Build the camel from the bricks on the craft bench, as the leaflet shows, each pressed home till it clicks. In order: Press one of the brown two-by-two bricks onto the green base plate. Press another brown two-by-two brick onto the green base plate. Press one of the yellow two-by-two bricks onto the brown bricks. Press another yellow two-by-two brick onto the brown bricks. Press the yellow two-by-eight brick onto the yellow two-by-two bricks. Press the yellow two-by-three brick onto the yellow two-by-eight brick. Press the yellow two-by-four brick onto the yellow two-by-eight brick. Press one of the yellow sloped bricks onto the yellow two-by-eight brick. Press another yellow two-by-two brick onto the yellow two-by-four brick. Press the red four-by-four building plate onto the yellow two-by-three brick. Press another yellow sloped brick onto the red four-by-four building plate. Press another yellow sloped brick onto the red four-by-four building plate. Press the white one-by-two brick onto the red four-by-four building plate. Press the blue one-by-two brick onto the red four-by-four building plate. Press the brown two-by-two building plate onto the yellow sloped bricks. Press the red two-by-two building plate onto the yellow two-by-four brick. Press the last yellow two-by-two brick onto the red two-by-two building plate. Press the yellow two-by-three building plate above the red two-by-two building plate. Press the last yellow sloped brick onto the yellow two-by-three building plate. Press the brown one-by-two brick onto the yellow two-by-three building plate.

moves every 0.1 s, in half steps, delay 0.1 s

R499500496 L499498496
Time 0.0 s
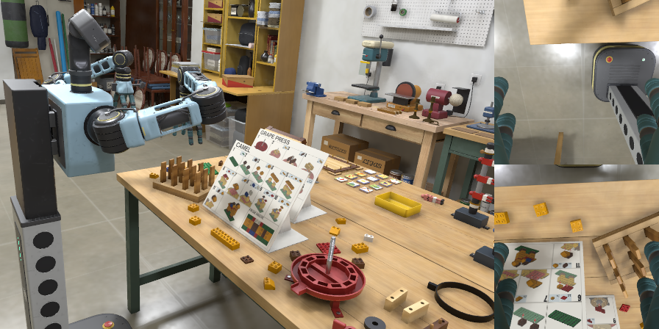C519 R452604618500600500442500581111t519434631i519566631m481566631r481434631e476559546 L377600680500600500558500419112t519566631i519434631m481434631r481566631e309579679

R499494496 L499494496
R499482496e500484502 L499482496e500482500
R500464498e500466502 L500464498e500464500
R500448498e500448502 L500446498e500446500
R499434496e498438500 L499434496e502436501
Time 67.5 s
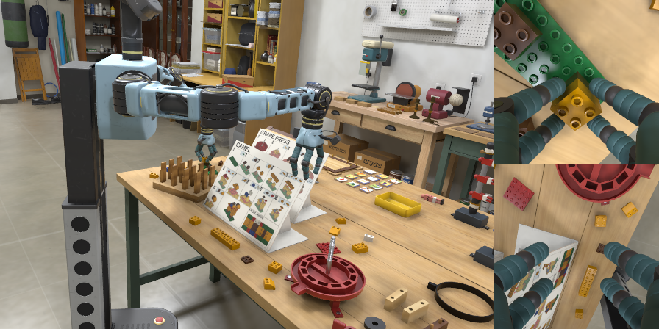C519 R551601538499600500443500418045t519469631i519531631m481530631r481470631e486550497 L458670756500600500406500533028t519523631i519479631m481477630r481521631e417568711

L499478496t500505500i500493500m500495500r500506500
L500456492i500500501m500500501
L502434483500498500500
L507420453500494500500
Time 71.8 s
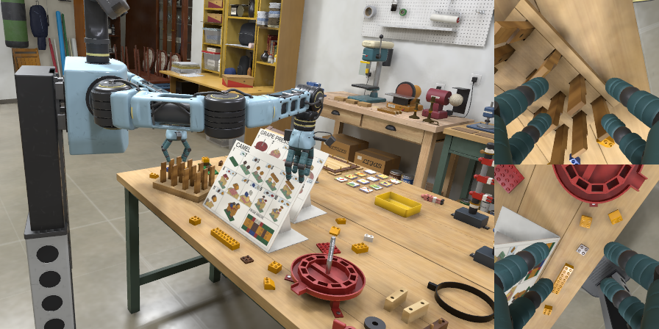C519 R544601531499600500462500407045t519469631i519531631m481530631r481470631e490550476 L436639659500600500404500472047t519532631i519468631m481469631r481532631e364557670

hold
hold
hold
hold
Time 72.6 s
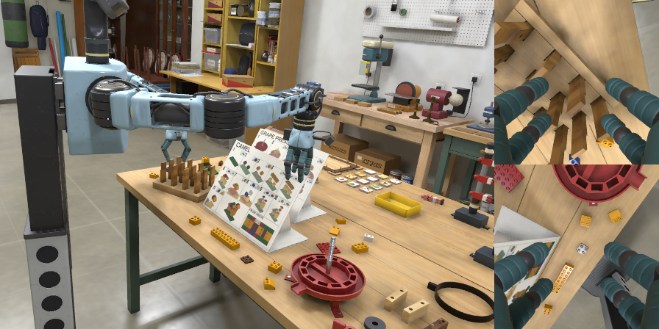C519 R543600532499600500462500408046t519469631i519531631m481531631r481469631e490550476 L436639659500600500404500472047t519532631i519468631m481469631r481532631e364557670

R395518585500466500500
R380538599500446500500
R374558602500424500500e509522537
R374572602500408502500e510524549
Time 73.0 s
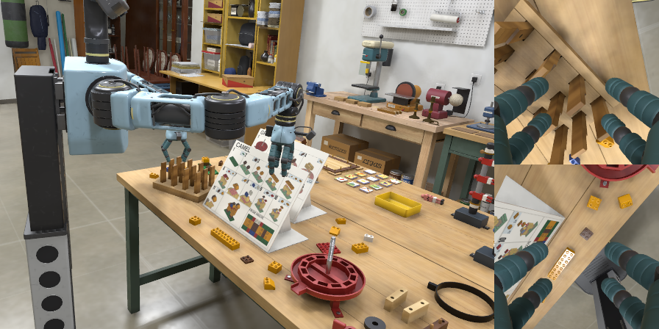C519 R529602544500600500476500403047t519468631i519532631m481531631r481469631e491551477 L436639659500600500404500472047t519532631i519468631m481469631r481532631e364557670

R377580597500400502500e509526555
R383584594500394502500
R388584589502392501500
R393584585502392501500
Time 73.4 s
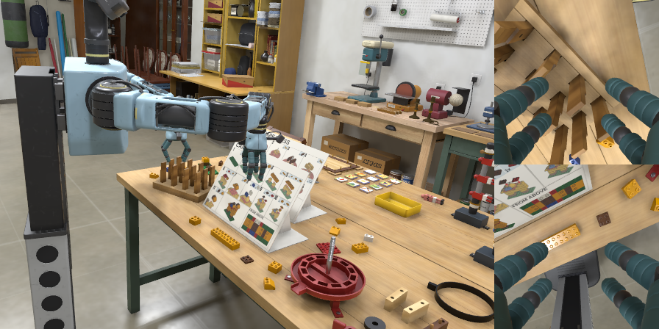C519 R510614560500600499528499404047t519468631i519532631m481531631r481469631e492555486 L436639659500600500404500472047t519532631i519468631m481469631r481532631e364558670

R393586585502392501500
R393588585502392500500e490540587
R389588588502392500500e482540599
R386590591502394500500e474540605
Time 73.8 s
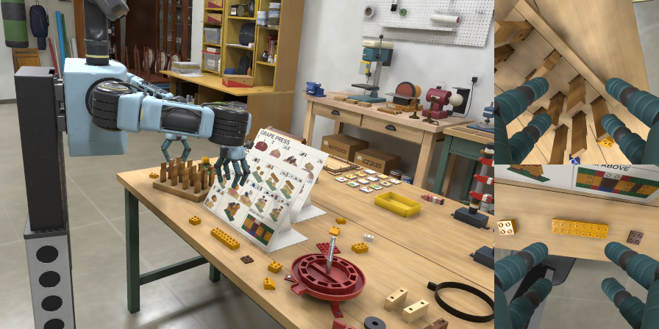C519 R493628574500600499577500436047t519468631i519532631m481531631r481469631e492562499 L436639659500600500404500472047t519532631i519468631m481469631r481532631e364558670

R383594594502402501500e462548610
R385598593502412501500e451552613
R398602582502434500500
R417602565502454500500
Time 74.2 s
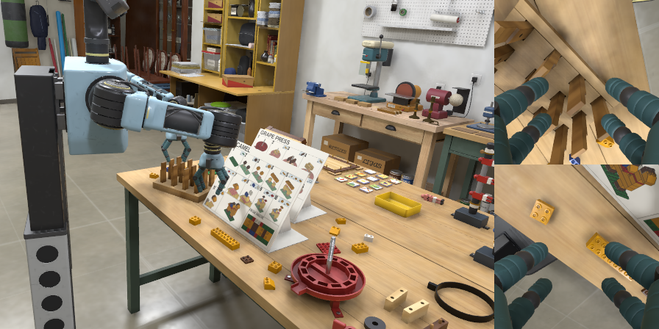C519 R475643589500600499599500487047t519468631i519532631m481531631r481469631e487569516 L436639659500600500404500472047t519532631i519468631m481469631r481532631e364557670

R444588542
R468570522504488499500
R485546508
hold
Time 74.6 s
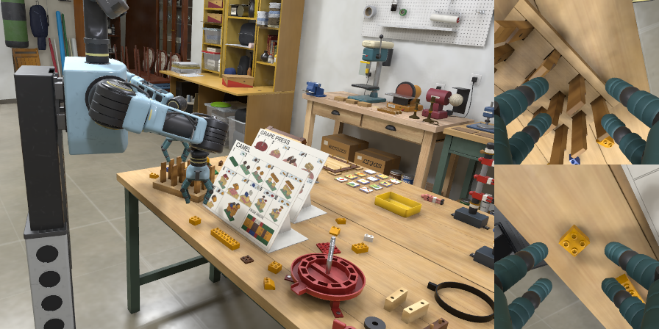C519 R464658598500600499600500507047t519468631i519532631m481531631r481469631e479577527 L435639659500600500404500472047t519532631i519468631m481469631r481532631e365557670

hold
hold
hold
hold
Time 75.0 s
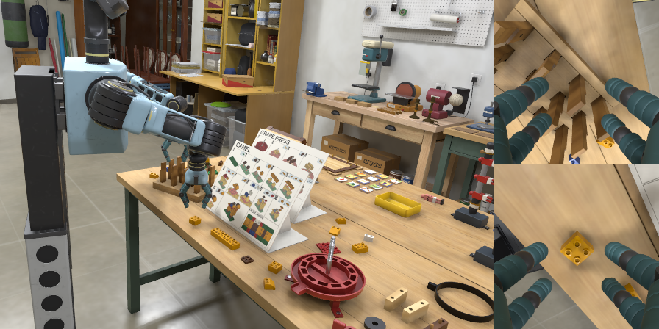C519 R464661599500600500600500507047t519468631i519532631m481531631r481469631e478579528 L436639659500600500404500472047t519532631i519468631m481469631r481532631e365557670

hold
hold
R501498498
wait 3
R500522490t500505500i500495500m500495500r500505500
R499544486
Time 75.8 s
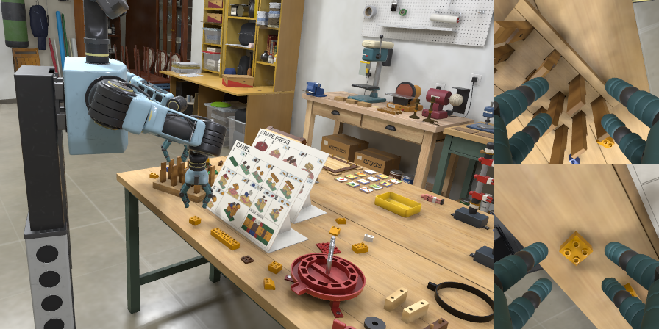C519 R464661599500600500600500507047t519468631i519532631m481531631r481469631e478579528 L436639659500600500404500472047t519532631i519468631m481469631r481532631e365557670

R498560484t500505500
R499560486t500505500i500495500m500495500r500505500
R500552490500500500500t500506500i500495500m500495500r500505500e483522506
R500544492t500506500i500495500m500495500r500505500e483516508
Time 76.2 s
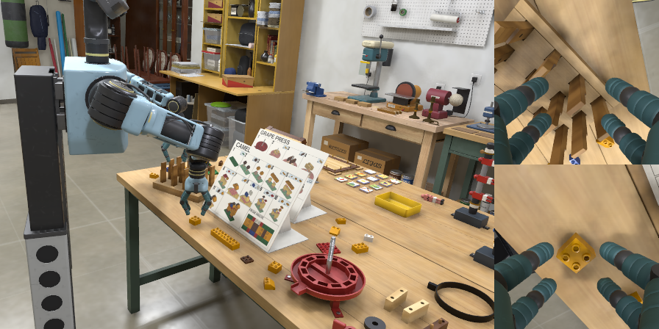C519 R464669597500600500600500507037t519474631i519527631m481527631r481473631e476583527 L436639659500600500404500472047t519532631i519468631m481469631r481532631e365557670

R499532496t500506500i500495500m500495500r500505500
R497522497t500506500i500495500m500495500r500505500
Rt500506500i500495500m500495500r500505500
Rt500506500i500496500m500495500r500505500
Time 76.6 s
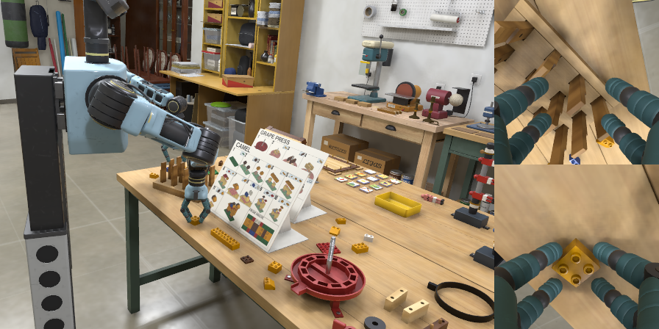C519 R464675596500600500600500507023t519481631i519521631m481521631r481479631e473585528 L436639659500600500404500472047t519532631i519468631m481469631r481532631e365557670

Rt500506500i500495500m500495500r500505500
R500500498t500506500i500496500m500495500r500505500
Rt500506500i500496500m500495500r500505500
Rt500501499i500498500m500501500r500505500
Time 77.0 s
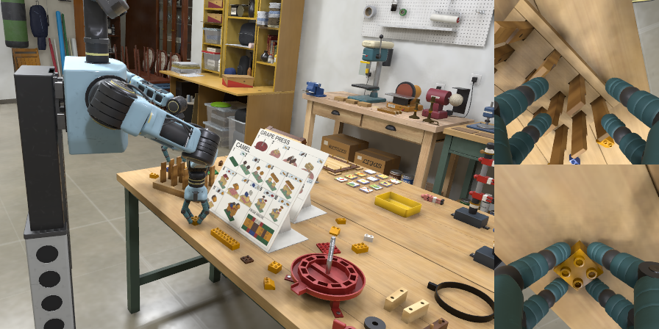C519 R464676596500600500600500507012t519488632i519516631m481515631r481485631e473585529 L436639659500600500404500472047t519532631i519468631m481469631r481532631e365557670

Ri500501500m500501500r500505500
Rt500505499i500496499m500495499r500503499
R499492496t500510497i500488496m500486495r500509496
R501480496t500512496i500483494m500482493r500513494
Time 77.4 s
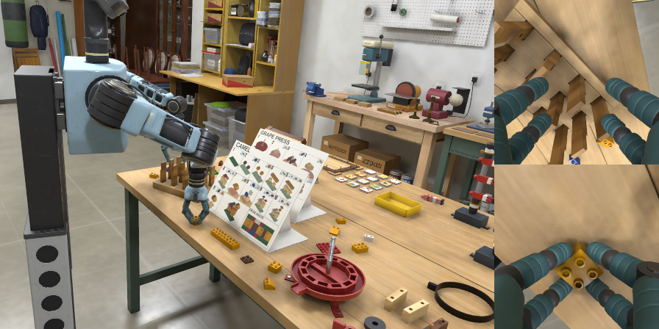C519 R464676596500600500600500507010t519489631i519516631m481516631r481488631e473585529 L436639659500600500404500472047t519532631i519468631m481469631r481532631e365557670

R506450490i500484493r500513494
R514418482i500486494r500513494
R535392457i500486494m500484493r500514493
R556376433t499510495i500485493m500482492r500517492e572426421
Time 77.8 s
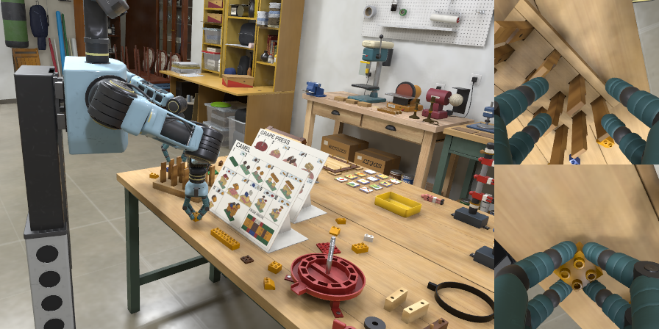C519 R465669595500600500600500507003t520493631i519513630m481513631r481489631e477582526 L436639659500600500404500472047t519532631i519468631m481469631r481532631e365557670

R575374410t499512494i500483492m500480490r500519490e572420396
R586376395i500482491m500479490r500520490e563416384
R591378390m500480490
R592378387t498511495r500519490
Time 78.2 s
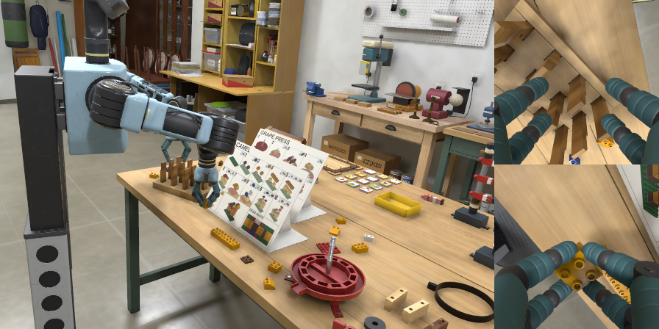C519 R476650584500600501600500507002t520494630i519512630m481513631r481489631e488571511 L436639659500600500404500472047t519532631i519468631m481469631r481532631e365557670

R592376387
R593376389
R593378389
R594380387
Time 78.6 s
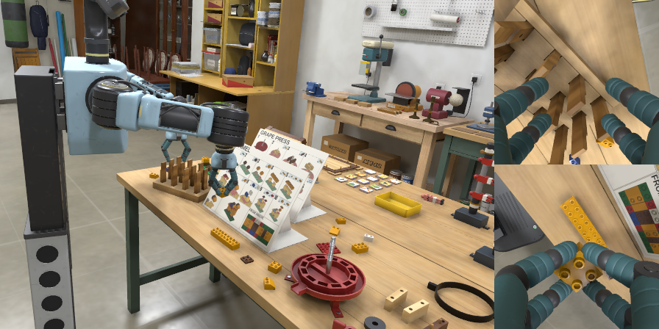C519 R491631566500600501600500507002t520494630i519512630m481513631r481489631e492559491 L436639659500600500404500472047t519532631i519468631m481469631r481532631e364557670

R596384385e480448398
R597388382e474452410 Le504500501
R600398377e473462420
R604410374e471472429
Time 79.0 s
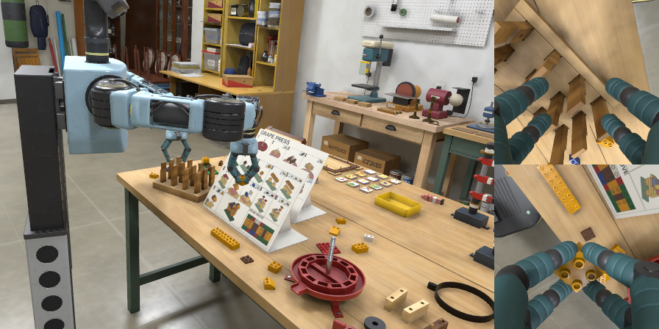C519 R506612548500600501600500507002t520493630i519512630m481513631r481489631e489551473 L436639659500600500404500472047t519532631i519468631m481469631r481532631e365557670

R601434379e474482442
R591456390
R566482416
R542502445
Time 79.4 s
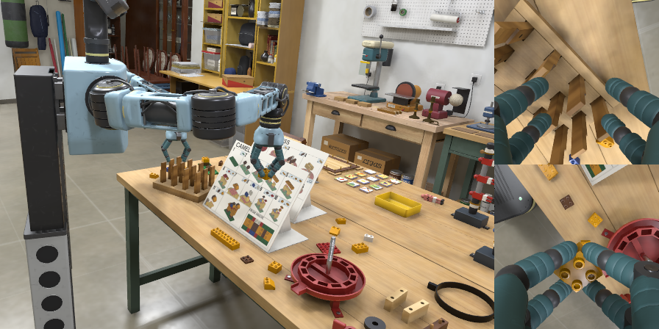C519 R522600530500600501600500507002t520493630i519512630m481513631r481489631e485547462 L436639659500600500404500472047t519532631i519468631m481469631r481532631e364557670

R522508470t498510495i501483492m501479490r501520490
hold
R501502496i501483492m501479490r501520490
Ri501483492m501479490r501520490
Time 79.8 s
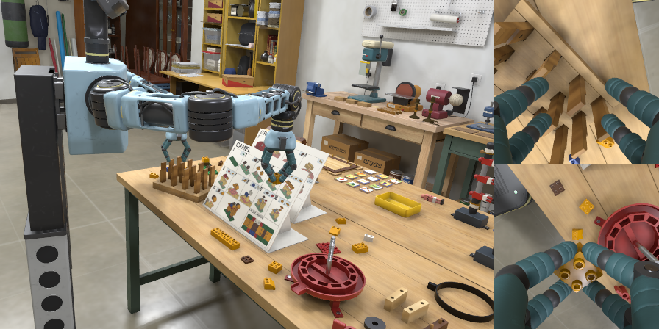C519 R528600523500600500600500507002t520493630i519512630m481513631r481489631e484548460 L436639659500600500404500472047t519532631i519468631m481469631r481532631e365557670

R498500499i501483492m501479489r501520489
Ri501483492m501479489r501520489
Ri501483492m501479489r501520489 L501494496
Ri502483492m501479489r501520489 L505488488
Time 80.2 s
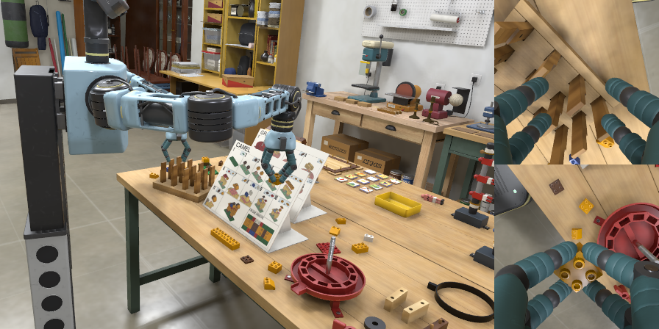C519 R528601523500600500600500507002t520493630i519512630m481513631r481489631e484548460 L436639659500600500404500472047t519532631i519468631m481469631r481532631e365557670

Ri502483492m502479489r502520489 L520484464
Ri502483492m502479489r502520489 L543484430500498500500
Ri502483492m502479489r502520489 L563490394500494500500
Ri502483492m502479489r502520489 L580500370500490500500
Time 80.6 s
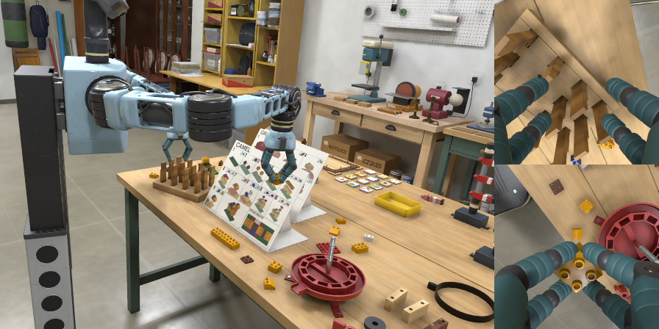C519 R528601523500600500600500507002t520493630i519512630m481513631r481489630e484548460 L439637654500600500404500472047t519532631i519468631m481469631r481532631e368557670

Ri502483492m502479489r502520489 L589510355500484500500
Ri502483492m502479489r502520489 L593518348500480498500
Ri502483492m502479489r502520489 L593526346500478498500e661542461
Ri502483492m502479489r502520489 L592530344500476498500e661542443
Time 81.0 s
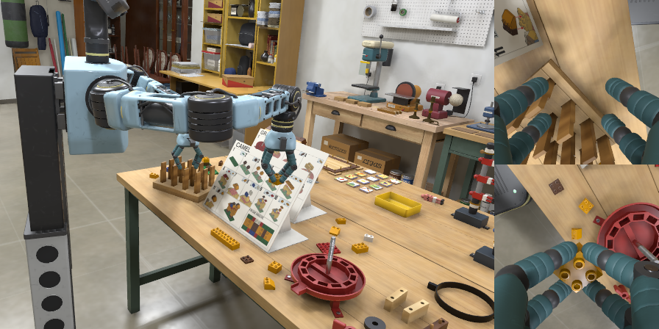C519 R528601523500600500600500507002t520493630i519512630m481513631r481489630e484548460 L452638633499600501406500465047t519532631i519468631m481469631r481532631e389563670

Ri502483492m502479489r502520489 L593534346500474498500e655542426
Ri502483492m502479489r502520490 L593536346500474498500e646546407
Rt498510496i502483492m502479489r502520490 L593540348498474499500e633546394
Ri502483492m502479489r502520490 L593540348498476499500e621546379
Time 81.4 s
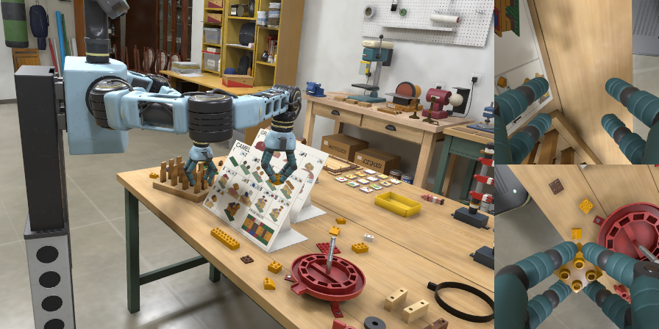C519 R528601523500600500600500507002t520493630i519512630m481513631r481489630e484548460 L468643609499600501412500452047t519532631i519468631m481469631r481532631e415570660

Ri502483492m502479489r502520490 L591540349499478496500e608542365
Ri502483492m502479489r502520490 L591542349499480496500e594538352
Ri502483492m502479489r502520490 L585546358499484496500
Ri502483492m502479489r502520490 L575550377499488496500
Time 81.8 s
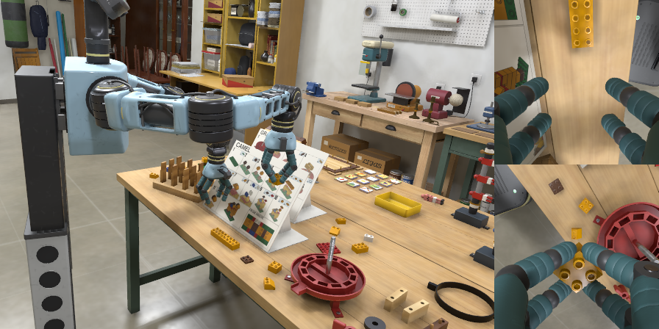C519 R528601523500600500600500507003t519493631i519512630m481513631r481488630e484548460 L483650584499600501419499442047t519532631i519468631m481469631r481532631e433577639

Ri502484493m502479489r502521490 L556548406
Ri502484493m502479489r502521490 L534544443
Ri502484493m502479489r502521490 L516532473
Ri502484492m502479489r502521489 L504520493
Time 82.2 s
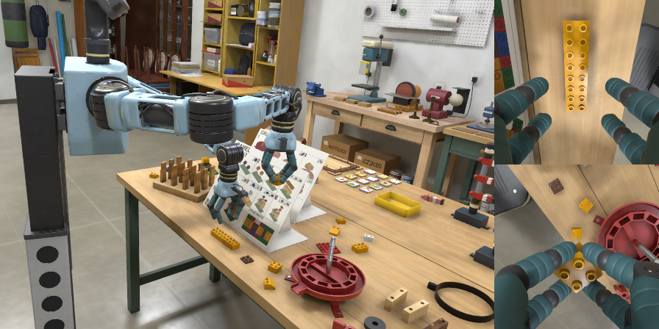C519 R528601522500600500600500507002t519493631i519512630m481513631r481488630e484548460 L493658567499600501422500437047t519532631i519468631m481469631r481532631e440581618

Ri502484492m502479489r502521489
Ri502484493m502479489r502521489
Rt498511495i502484493m502479489r502521489
Ri502484493m502479489r502521489 L498500500
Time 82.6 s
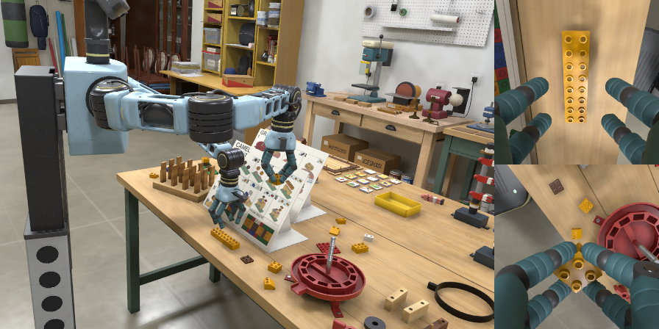C519 R528601523500600500600500507002t519493631i519511630m481513631r481488630e484548460 L494660566500600500422500437047t519532631i519468631m481469631r481532631e440583615

Ri503484493m502479489r502521489
Ri503484493m502479489r502521489
Ri503484493m502478489r502521489 L497502503
Ri503484493m502478489r502521489 L495522505
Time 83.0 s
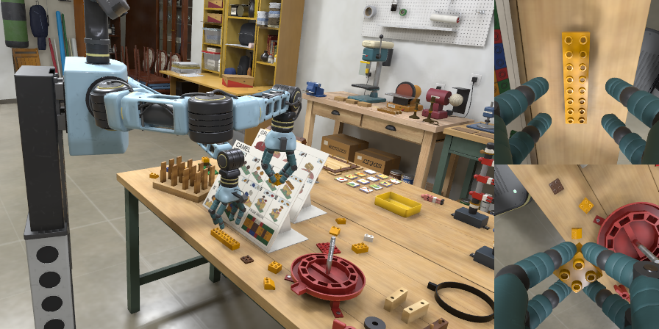C519 R528601523500600500600500507002t519493631i519512630m481513631r481488630e484548460 L494661566500600500422500437047t519532631i519468631m481469631r481532631e440583615

Ri503484493m502478489r502521489 L494544508
Ri503484493m503478489r503521489 L494558508498498500500
Ri503484493m503478489r503521489 L494560508
Ri503484493m503478489r503521489 L493554506
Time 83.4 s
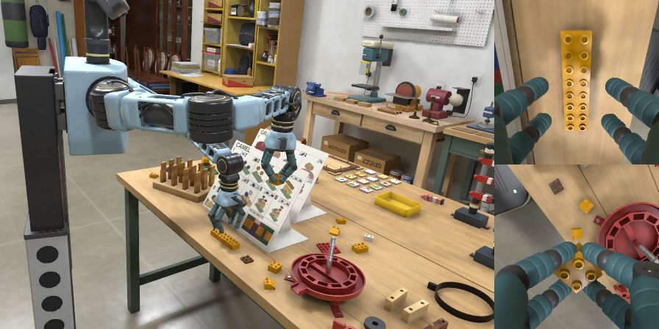C519 R528601523500600500600500507002t519493631i519512630m481513631r481488630e484548460 L494666566500600500422500437047t519532631i519468631m481469631r481532631e439585614

Ri503484493m503478489r503521489 L495544503
Ri503484493m503478489r503521489 L496530501
Ri503484493m503478489r503521489 L496522501
Ri503484493m503478489r503521489
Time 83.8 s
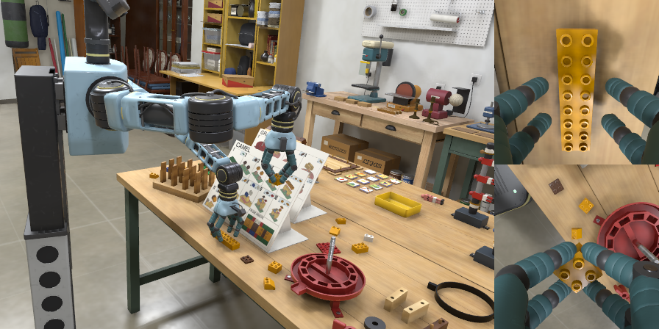C519 R528601523500600500600500507002t519493631i519512630m481513631r481488630e484548460 L494674567499600500423499437047t519532631i519468631m481469631r481532631e438589611

Ri503484493m503478489r503521489
Ri503484493m503478489r503521489 L498500500
Ri503484493m503478489r503521489
Ri503484493m503478489r503521489
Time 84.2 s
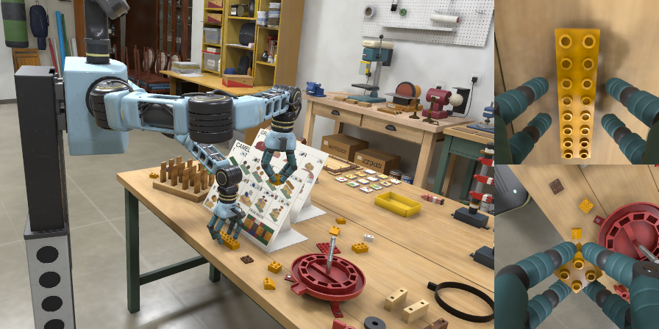C519 R528601523500600500600500507002t519493631i519511630m481513631r481488630e484548460 L494676567500600500423500437047t519532631i519468631m481469631r481532631e438589610

Ri503484493m503478489r503521489
Ri503485493m503478489r503521489
Ri503485493m503478489r503521489
Ri503485493m503478489r503521489 L497498503
Ri503485493m503478489r503521489
Ri503485493m503478489r503521489
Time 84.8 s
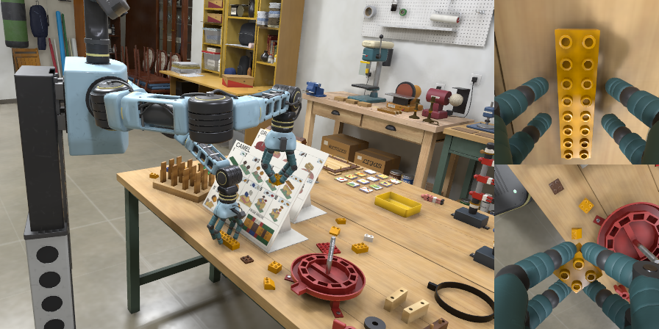C519 R528601523500600500600500507002t519493631i519511630m481513631r481488630e484548460 L494676567500600500423500437047t519532631i519468631m481469631r481532631e438589610

Ri503485493m503478489r503521489 L496496501
Ri503485493m503478489r503521489
Ri503485493m503478489r503521489 L496498501
Ri503485493m503478489r503521489
Ri503485493m503478489r503521489 Lt500488501i500512500m500512500r500488501
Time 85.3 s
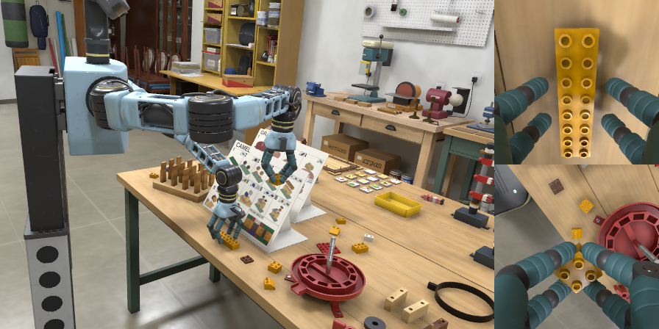C519 R528601523500600500600500507002t519493631i519511630m481513631r481488630e484548460 L494675567500600500423500437047t519532631i519468631m481469631r481532631e438589610

Ri503485493m503478489r503521489
Ri503485493m503478489r503521489 Lt500492500i500508500m500508500r500492500
Ri503485493m503478489r503521489 Lt500492497i500514496m500514496r500487496
Ri503485493m503478489r503521489 Lt500485494i500525490m500525490r500476490
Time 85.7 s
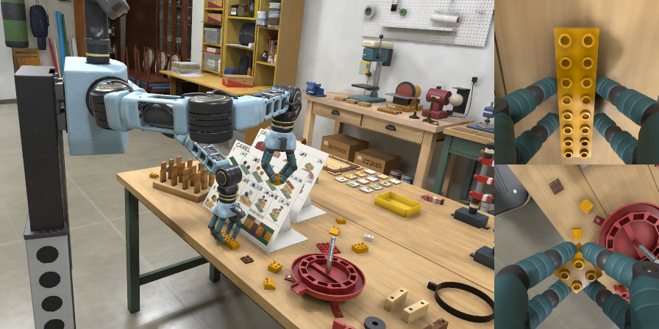C519 R528601523500600500600500507002t519493631i519511630m481513631r481488630e484548460 L494676567500600500423500437029t519522632i519477632m481477632r481523632e438589610

Ri503485493m503478489r503521489 Lt500480492i500531486m500531486r500470486
Ri503485493m503478489r503521489 Li500531485m500531485r500470486
Ri503485493m503478489r503521489 Lt500480492i500531485m500531485r500469485
Rt498510495i503485493m503478489r503521489 Lr500470485
Ri503485493m503478489r503521489 Lt500481492
Ri503485493m503478488r503521489 L498494500
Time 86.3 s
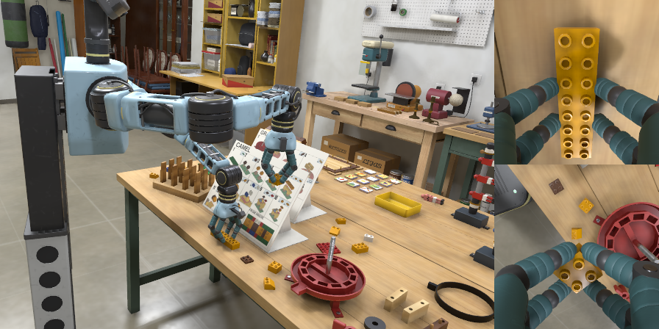C519 R528601523500600500600500507002t519493631i519511630m481513631r481488630e484548460 L494676567500600500423500437025t519521630i519479631m481479631r481521631e438589610

Ri503485493m503477488r503521489 L498488500
Ri503485493m503477489r503521489 L497466503t500480492i500532484m500532484r500469485e508480517
Ri503485493m503477489r503521489 L495438505e513468536
Ri503485493m503477489r503521489 L491404514
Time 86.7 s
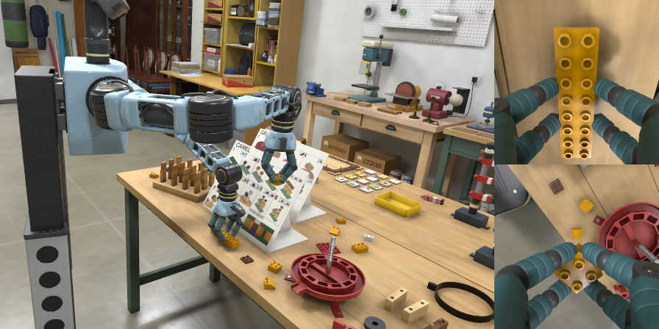C519 R528601523500600500600500507002t519493631i519511630m481514631r481488630e484548460 L494673567500600499423500437025t519520630i519479631m481479631r481521631e438589611

Ri503485493m503477488r503521489 L482376529
Ri503485493m503477488r503521489 L477356541
Ri503485493m503477488r503521489 L471344552
Ri503485493m503477488r503522489 L470342555e491428584
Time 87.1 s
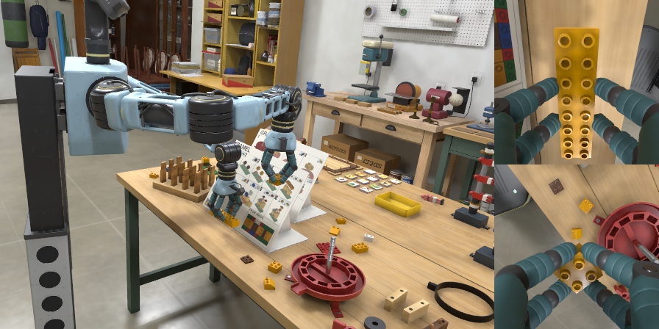C519 R528601523500600500600500507002t519493631i519511630m481514631r481488630e484548460 L492653571501600499423500437025t519520630i519479631m481479631r481521631e439581623

Ri503485493m503477488r503522489 L468340557
Ri503485493m503477488r503522489 L467342559
Ri503485493m503477488r503522489 L465344562
Ri503485493m503477488r503522489 L465364562
